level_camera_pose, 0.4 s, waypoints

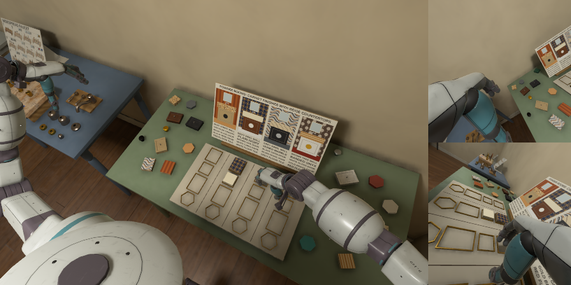R 97 1074 424, 0 100 0, -59 0 81, 66, tips 22 15 153, 34 101 155, 9 101 155. L -622 660 670, 0 100 0, -49 0 -87, 119, tips 21 14 152, 34 -129 154, 9 -130 154. Base. Camera 1143, -11 84 53, 99 13 0
R524768356500600500441500581066t500500500i500500500m500500500 L345665418500600500451500413119t500500500i500500500m500500500 B500500500

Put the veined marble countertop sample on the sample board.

R563770340500600500475500597066m500501500 L345665417500600500451500413119i499500500
